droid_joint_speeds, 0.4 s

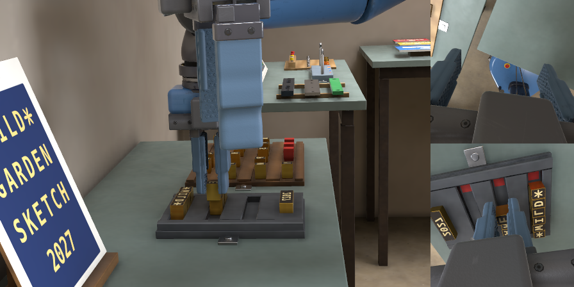R joints -17 17 73 0 -90 -58, 519 -84 880, 0 0 -100, 97 -26 0, 16. L joints 6 22 93 0 -114 -6, 550 265 1028, 0 0 -100, 0 -100 0, 94. Torso joints 815. Base. Camera 630 779 1125, -13 -97 -22, -99 14 -5

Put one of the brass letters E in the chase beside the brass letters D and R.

[0.01, 0.01, -0.17, 0.02, 0.16, -0.01, 1.00, 0.00, 0.00, 0.00, 0.00, 0.00, 0.00, 0.00, 0.000, 0.000, 0.000, 0.000]
